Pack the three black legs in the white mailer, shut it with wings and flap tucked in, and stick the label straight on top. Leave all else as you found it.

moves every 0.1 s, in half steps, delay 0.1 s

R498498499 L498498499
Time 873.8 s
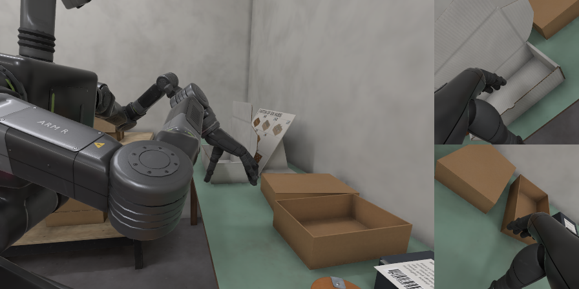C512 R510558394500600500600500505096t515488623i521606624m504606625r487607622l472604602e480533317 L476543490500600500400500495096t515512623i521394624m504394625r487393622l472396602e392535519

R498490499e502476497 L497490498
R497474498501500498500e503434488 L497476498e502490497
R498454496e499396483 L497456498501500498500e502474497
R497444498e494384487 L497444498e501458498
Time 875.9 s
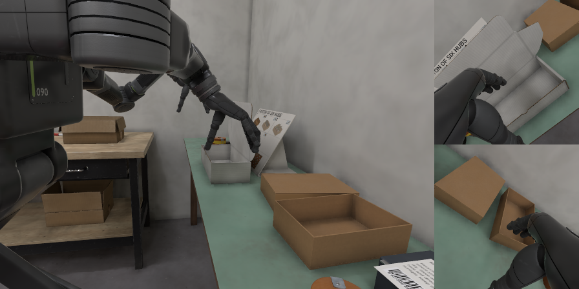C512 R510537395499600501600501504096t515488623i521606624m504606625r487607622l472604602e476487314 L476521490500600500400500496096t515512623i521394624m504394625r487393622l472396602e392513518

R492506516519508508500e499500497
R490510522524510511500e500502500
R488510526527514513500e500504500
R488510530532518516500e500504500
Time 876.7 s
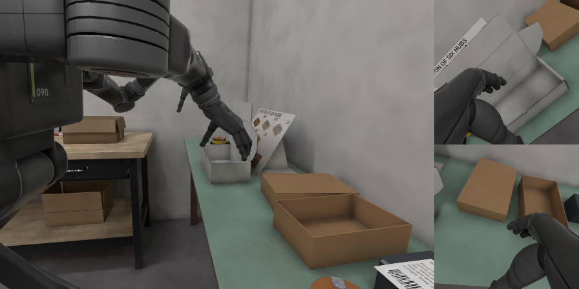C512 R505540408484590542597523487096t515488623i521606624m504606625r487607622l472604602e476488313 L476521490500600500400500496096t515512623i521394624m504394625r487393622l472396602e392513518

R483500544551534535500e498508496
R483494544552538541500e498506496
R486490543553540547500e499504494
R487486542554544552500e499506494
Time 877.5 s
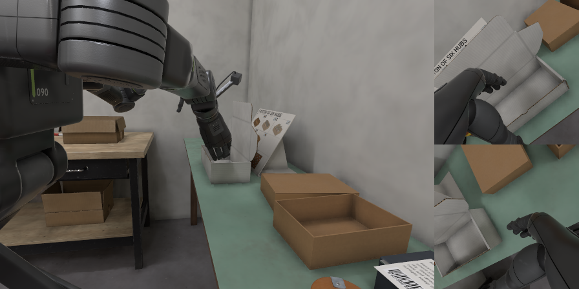C512 R500534429489521597544589486096t515488623i521606624m504606625r487607622l472604602e475491310 L476521490500600500400500495096t515512623i521394624m504394625r487393622l472396602e392512518

R511436512570554594500e496498481
R517424499571552596500e495490475
R521414485566544589500e492488471
R525414473558538576500e490486467
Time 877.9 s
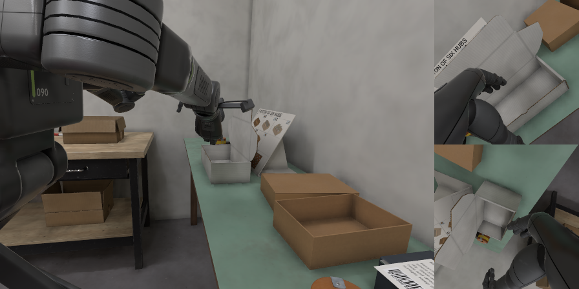C512 R505519431528478594482594528096t515488623i521606624m504606625r487607622l472604602e474489305 L476521490499600500400499496096t515512623i521394624m504394625r487393622l472396602e392513518

R525414466551532564500e489488466
R523418460545528556500e486484462
R523422453541528551500e486482462
R521432449536528547500e485480464
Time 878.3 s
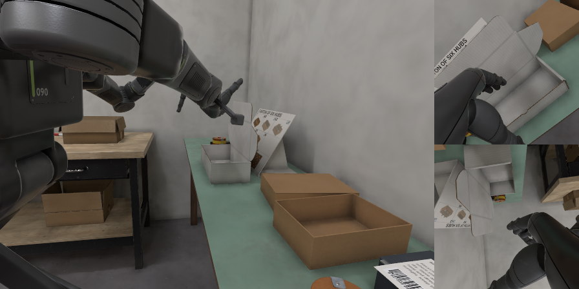C512 R512502423560468574456564563096t515488623i521606624m504606625r487607622l472604602e471486298 L476521490500600500400500496096t515512623i521394624m504394625r487393622l472396602e392513518

R523440446533530545500e483480463
R524448441532530547500e482480465
R523460439529530547500e481482464
R523472436526530548500e479484463
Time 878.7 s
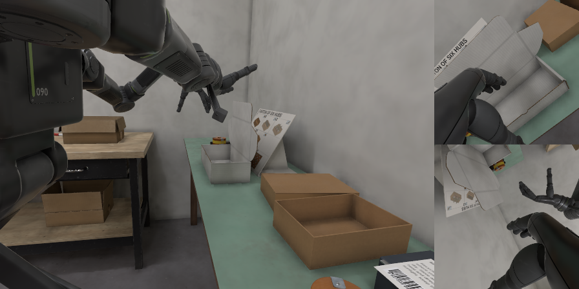C512 R517491411582478552456532584096t515488623i521606624m504606625r487607622l472604602e468481291 L476521490500600500400500496096t515512623i521394624m504394625r487393622l472396602e392513518

R523480432523532549500e478482464
R523494424522536550500e479488467
R524504415524538554500e475492462
R525514407526542560500e471496457
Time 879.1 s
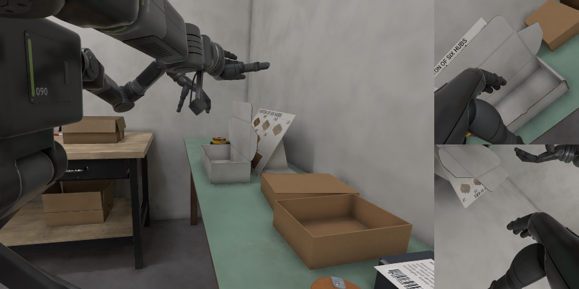C512 R523490396596502529471504596096t515488623i521606624m504606625r487607622l472604602e463479283 L476521490499600500400499496096t515512623i521394624m504394625r487393622l472396602e392513518

R523522398529546562500e468498458
R519532391530550565500e467502459
R514540383533554567500
R506544380536556566500
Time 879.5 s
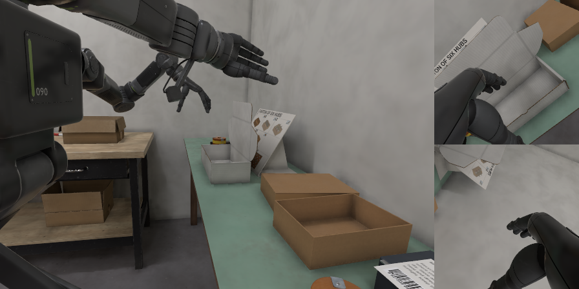C512 R527496374591542502508478597096t515488623i521606624m504606625r487607622l472604602e456479274 L476521490500600500400500496096t515512623i521394624m504394625r487393622l472396602e392513518

R496546381537558564500
R485546383536558562500
R477544389536558559500
R471542398533558555500
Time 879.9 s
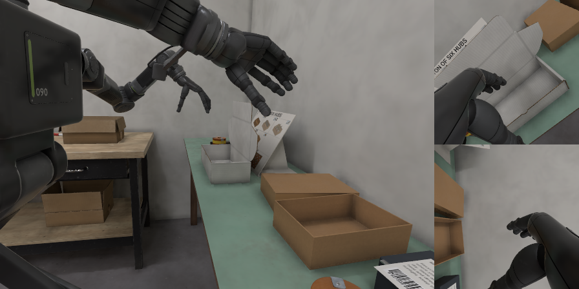C512 R525508350561578487556469577096t515488623i521606624m504606625r487607622l472604602e447481266 L476521490500600500400500496096t515512623i521394624m504394625r487393622l472396602e392513518

R465538411529554550500
R463532421527550544500
R461528432524546540500e466510478
R462522442520540535500e468510479
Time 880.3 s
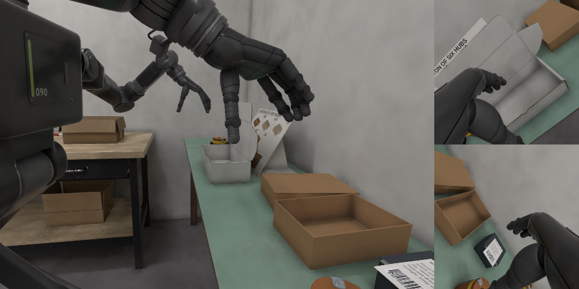C512 R517516332526596490588481544096t515488623i521606624m504606625r487607622l472604602e439482260 L476521490500600500400500496096t515512623i521394624m504394625r487393622l472396602e392513518

R465518451516534530500e475506486
R470512462512528525500e478504486
R476508470510522518500
R483506479506516513500
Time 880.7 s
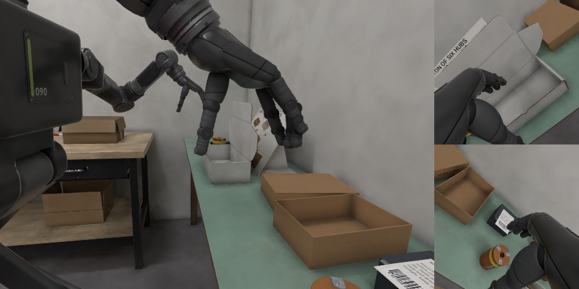C512 R509520324505600497598495521096t515488623i521606624m504606625r487607622l472604602e434483257 L476521490500600500400500496096t515512623i521394624m504394625r487393622l472396602e392513518

R489502488505510508500
hold
hold
hold
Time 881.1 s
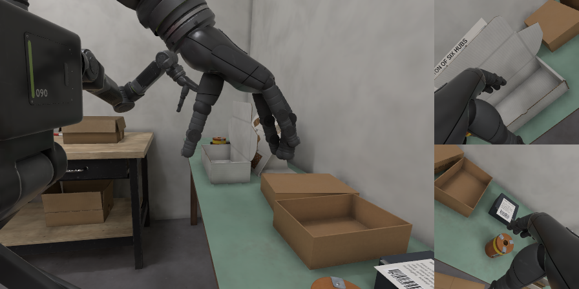C512 R507521321500600500599500515096t515488623i521606624m504606625r487607622l472604602e433483257 L476521490500600500400500496096t515512623i521394624m504394625r487393622l472396602e392513518

B500501500
B500507500
B501517500
B501529500
B501539501
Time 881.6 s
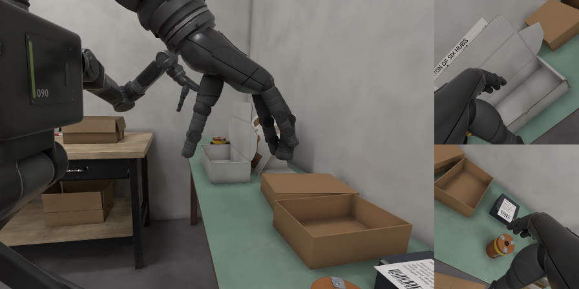C512 R507521324500600501599500515096t515488623i521606624m504606625r487607622l472604602e433483263 L476520493500600500400500496096t515512623i521394624m504394625r487393622l472396602e392513524

B501548501
B502554501
B502561500
B502564500
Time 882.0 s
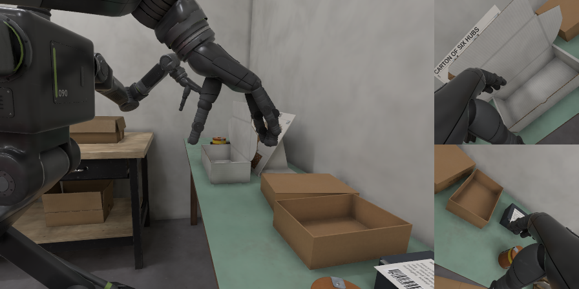C512 R507521346501600500599500516096t515488623i521606624m504606625r487607622l472604602e433483285 L475521514500600500400500495096t515512623i521394624m504394625r487393622l472396602e391513546

B502565500
B502564501
B501563501
B501558501
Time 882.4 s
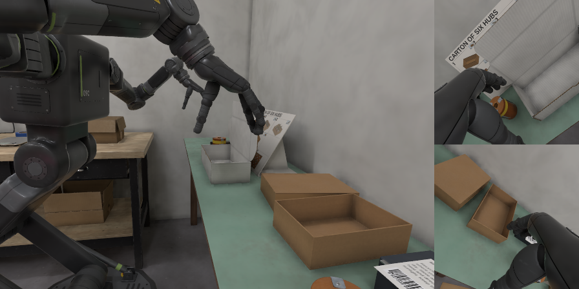C512 R506521373500600500599500516096t515488623i521606624m504606625r487607622l472604602e432483311 L475521541500600500400500495096t515512623i521394624m504394625r487393622l472396602e390513572

B501551500
B502544500
B501534500
B501523501
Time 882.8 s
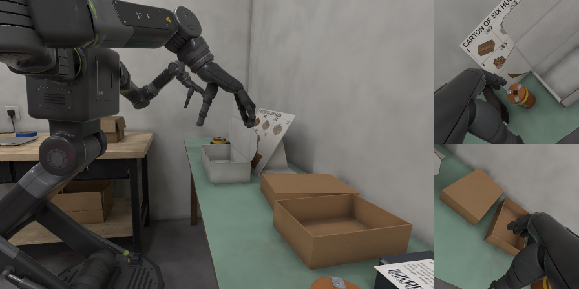C512 R505520394500600500599500516096t515488623i521606624m504606625r487607622l472604602e432483330 L474521562500600500400500495096t515512623i521394624m504394625r487393622l472396602e390513591

B500512501
hold
B500501500
B500501500
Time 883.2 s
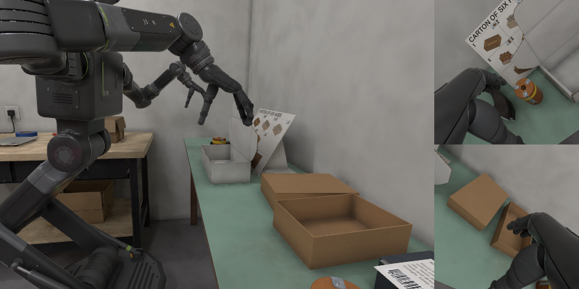C512 R505521398500600500599500516096t515488623i521606624m504606625r487607622l472604602e432483333 L474521566500600500400500495096t515512623i521394624m504394625r487393622l472396602e389513594

B500503500
L499502504500500500500 B500504500
B500506500
B500506500
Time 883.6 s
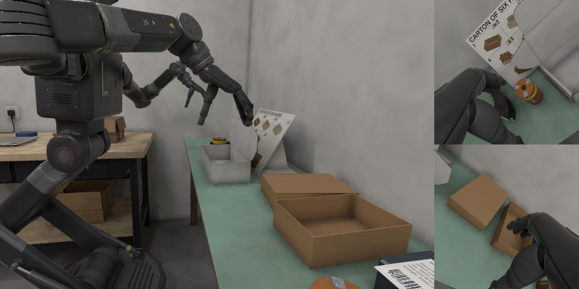C512 R505521400500600500599500516096t515488623i521606624m504606625r487607622l472604602e432483335 L474521568500600500400500495096t515512623i521394624m504394625r487393622l472396602e389513596

B500506500
B501507500
B501508500
B500509500
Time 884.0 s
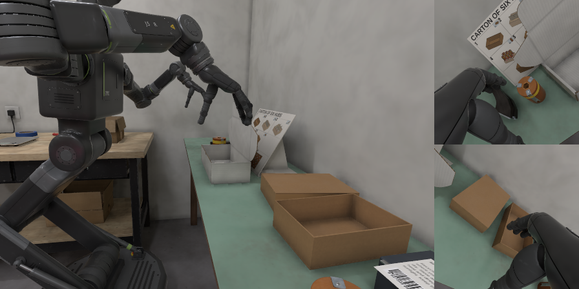C512 R505521402500600500599500516096t515488623i521606624m504606625r487607622l472604602e432483337 L474521570500600500400500495096t515512623i521394624m504394625r487393622l472396602e389513599

B500509500
B500510500
B500511500
B500511500
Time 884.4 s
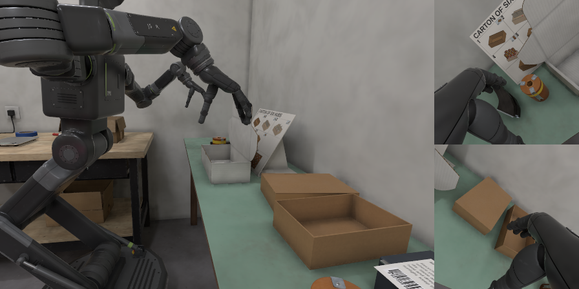C512 R505521406500600500599500516096t515488623i521606624m504606625r487607622l472604602e432483341 L473521574500600500400500495096t515512623i521394624m504394625r487393622l472396602e389513603

B501511500
B501511500
B500512500
B500511500
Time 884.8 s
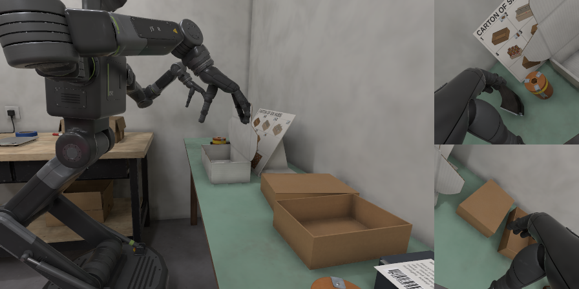C512 R505521411500600500599500516096t515488623i521606624m504606625r487607622l472604602e432483346 L473521579500600500400500495096t515512623i521394624m504394625r487393622l472396602e389513607

B500511500
B501511500
B500511500
B500511500
